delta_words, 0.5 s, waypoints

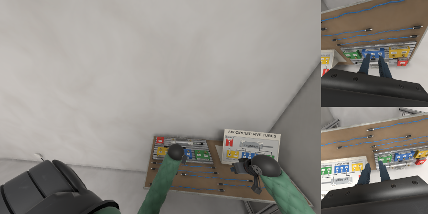R 425 629 329, 0 91 41, -100 0 1, 24. L 121 694 432, 20 91 38, -88 0 47, 25. Base. Camera 907, 0 53 85, 100 1 0

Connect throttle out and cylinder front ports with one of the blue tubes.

R left 1 L left 1 B505492508
